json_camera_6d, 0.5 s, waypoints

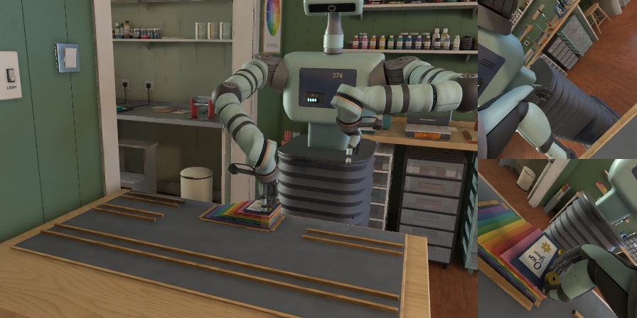R 80 133 1187, -2 97 24, 41 -21 89, 23, tips 13 21 105, 20 56 106, 5 57 105. L 316 2 1189, -5 96 28, -38 24 -89, 81, tips 13 25 94, 18 -104 95, 3 -104 96. Base. Camera 1267, 2 -97 -24
{"right": {"position": [0.080, 0.133, 1.187], "rotation": [-0.911, -0.113, 0.396, 0.411, -0.213, 0.886], "gripper": 0.023, "thumb": [0.013, 0.021, 0.105], "index": [0.020, 0.056, 0.106], "middle": [0.005, 0.057, 0.105]}, "left": {"position": [0.316, 0.002, 1.189], "rotation": [0.923, 0.147, -0.355, -0.382, 0.243, -0.892], "gripper": 0.081, "thumb": [0.013, 0.025, 0.094], "index": [0.018, -0.104, 0.095], "middle": [0.003, -0.104, 0.096]}, "base": [0.000, 0.000, 0.000]}

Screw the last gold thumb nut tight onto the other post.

{"right": {"position": [0.081, 0.132, 1.186], "rotation": [-0.833, 0.114, -0.541, -0.552, -0.213, 0.806], "gripper": 0.029, "thumb": [0.012, 0.018, 0.105], "index": [0.020, 0.059, 0.105], "middle": [0.005, 0.059, 0.105]}, "left": {"position": [0.317, 0.002, 1.189], "rotation": [0.923, 0.148, -0.354, -0.381, 0.242, -0.892], "gripper": 0.081, "thumb": [0.013, 0.025, 0.094], "index": [0.018, -0.104, 0.095], "middle": [0.003, -0.104, 0.096]}, "base": [0.000, 0.000, 0.000]}
